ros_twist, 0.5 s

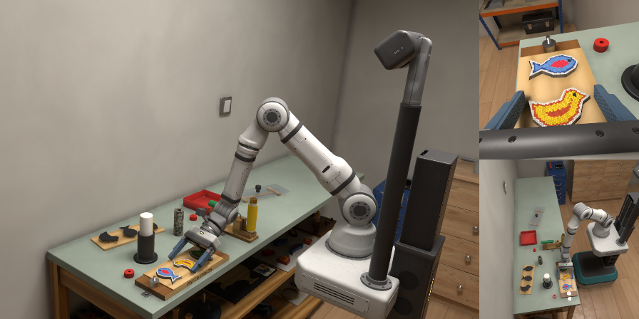R 461 383 838, 10 84 -54, 99 -11 0, 95. Base. Camera -323 1311 1564, 52 -80 -29, -82 -56 8

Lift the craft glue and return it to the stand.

twist: {linear: {x: 0.033, y: -0.005, z: 0.079}, angular: {x: 0.00, y: 0.00, z: -0.08}}
gripper: {position: 0.066}
cmd_vel: {linear: {x: 0.000, y: 0.000}, angular: {z: 0.000}}
